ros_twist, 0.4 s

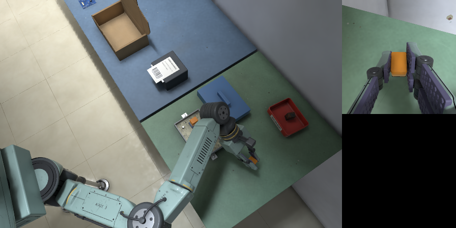R 849 -210 93, 30 -66 -69, -91 -41 0, 20. Base. Camera 583 -269 992, 9 36 -93, 90 -43 -8

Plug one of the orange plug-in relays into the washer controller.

twist: {linear: {x: -0.045, y: 0.065, z: 0.058}, angular: {x: 0.01, y: 0.00, z: 0.68}}
gripper: {position: 0.012}
cmd_vel: {linear: {x: 0.000, y: 0.000}, angular: {z: 0.000}}
